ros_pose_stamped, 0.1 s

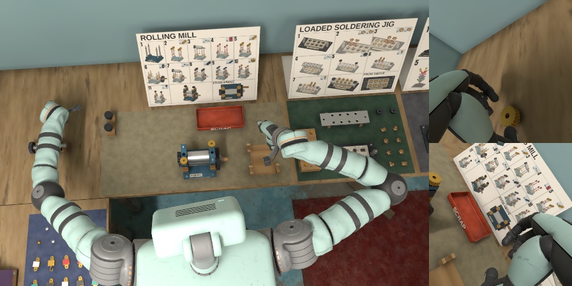R 412 -218 210, -1 -1 -100, 93 36 -1, 23, tips 13 15 90, 13 64 92, 5 37 62. L 635 515 17, 0 0 -100, -77 -63 0, 25, tips 14 -13 91, 13 -66 92, 5 -37 62. Base. Camera 19 -16 1364, 32 -3 -95, -8 -100 1
right_pose: {position: {x: 0.4124, y: -0.2179, z: 0.2104}, orientation: {x: -0.568, y: -0.823, z: 0.004, w: 0.002}}
right_gripper: {position: 0.0228}
right_thumb: {thumb_x: 0.0135, thumb_y: 0.0150, thumb_z: 0.0904}
right_index: {index_x: 0.0133, index_y: 0.0639, index_z: 0.0918}
right_middle: {middle_x: 0.0054, middle_y: 0.0368, middle_z: 0.0622}
left_pose: {position: {x: 0.6352, y: 0.5146, z: 0.0169}, orientation: {x: 0.904, y: -0.428, z: -0.002, w: 0.000}}
left_gripper: {position: 0.0255}
left_thumb: {thumb_x: 0.0138, thumb_y: -0.0131, thumb_z: 0.0906}
left_index: {index_x: 0.0134, index_y: -0.0656, index_z: 0.0915}
left_middle: {middle_x: 0.0054, middle_y: -0.0367, middle_z: 0.0624}
base: {forward: 0.0000, left: 0.0000, turn_left: 0.000}

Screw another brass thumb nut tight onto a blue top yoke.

right_pose: {position: {x: 0.4123, y: -0.2179, z: 0.2105}, orientation: {x: -0.568, y: -0.823, z: 0.004, w: 0.002}}
right_gripper: {position: 0.0227}
right_index: {index_x: 0.0138, index_y: 0.0643, index_z: 0.0925}
right_middle: {middle_x: 0.0054, middle_y: 0.0371, middle_z: 0.0613}
left_pose: {position: {x: 0.6345, y: 0.5152, z: 0.0020}, orientation: {x: 0.904, y: -0.428, z: -0.002, w: 0.000}}
left_thumb: {thumb_x: 0.0138, thumb_y: -0.0130, thumb_z: 0.0906}
left_index: {index_x: 0.0134, index_y: -0.0658, index_z: 0.0916}
left_middle: {middle_x: 0.0054, middle_y: -0.0367, middle_z: 0.0619}
